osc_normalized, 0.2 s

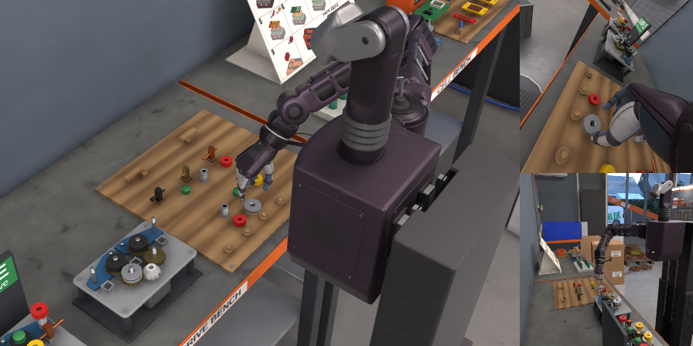R 367 -196 940, 0 0 -100, 33 94 0, 30, tips 12 10 104, 13 69 106, 6 36 62, -9 34 55, -18 32 50. Base. Camera -275 717 1990, 42 -61 -67, -81 -59 3

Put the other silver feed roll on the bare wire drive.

[0.003, 0.000, -0.027, 0.000, 0.000, 0.000, 0.25, 0.000, 0.000, 0.000, 0.000, 0.000, 0.000, 0.000, 0.000, 0.000, 0.000, 0.000, 0.000, 0.000, 0.000, 0.000, 0.000, 0.000, 0.000]
